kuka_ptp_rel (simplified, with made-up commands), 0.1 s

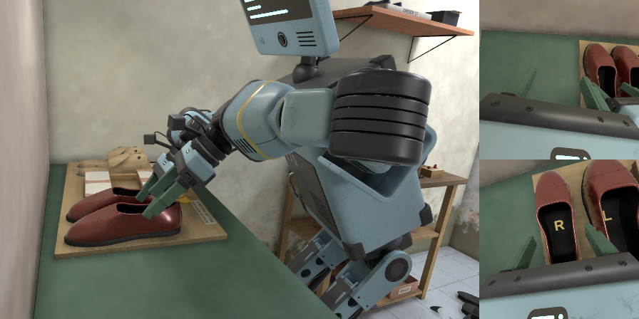R joints 104 4 -82 101 -139 93 78, 516 84 88, 56 12 -82, 22 -98 0, 87. L joints 147 58 -116 139 -125 74 90, 489 236 167, 66 2 -75, 4 -100 0, 78. Torso joints 370. Base. Camera 485 849 423, -23 -94 -26, -97 21 11

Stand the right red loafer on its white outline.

R: PTP_REL {A1 -0.79, A2 -0.14, A3 -0.71, A4 -1.31, A5 -0.91, A6 -1.38, A7 -0.31}
